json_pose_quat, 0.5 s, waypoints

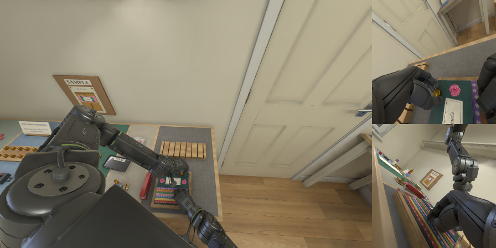R 270 205 39, 17 62 -76, 20 73 65, 0, tips 7 36 101, 17 36 103, 3 42 107, -11 40 102, -23 40 92. L 376 235 49, -1 0 -100, -95 31 1, 17, tips 14 -24 105, 20 -54 105, 6 -54 105, -8 -35 48, -18 -34 44. Base. Head 33 46. Camera 119 46 740, 58 38 -72, 54 -84 0
{"right": {"position": [0.270, 0.205, 0.039], "rotation": [0.047, 0.125, 0.930, 0.342], "gripper": 0.000, "thumb": [0.007, 0.036, 0.101], "index": [0.017, 0.036, 0.103], "middle": [0.003, 0.042, 0.107], "ring": [-0.011, 0.040, 0.102], "little": [-0.023, 0.040, 0.092]}, "left": {"position": [0.376, 0.235, 0.049], "rotation": [0.004, 0.586, -0.810, -0.002], "gripper": 0.017, "thumb": [0.014, -0.024, 0.105], "index": [0.020, -0.054, 0.105], "middle": [0.006, -0.054, 0.105], "ring": [-0.008, -0.035, 0.048], "little": [-0.018, -0.034, 0.044]}, "base": [0.000, 0.000, 0.000], "head": [0.572, 0.802]}

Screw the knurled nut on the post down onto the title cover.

{"right": {"position": [0.271, 0.205, 0.037], "rotation": [0.046, 0.126, 0.930, 0.341], "thumb": [0.009, 0.036, 0.102], "index": [0.016, 0.034, 0.102], "middle": [0.003, 0.039, 0.105], "little": [-0.023, 0.039, 0.092]}, "left": {"position": [0.376, 0.235, 0.051], "rotation": [0.002, 0.783, -0.622, 0.002], "gripper": 0.000, "thumb": [0.017, -0.059, 0.087], "index": [0.017, -0.038, 0.099], "middle": [0.004, -0.038, 0.097], "ring": [-0.008, -0.034, 0.052], "little": [-0.017, -0.034, 0.047]}}
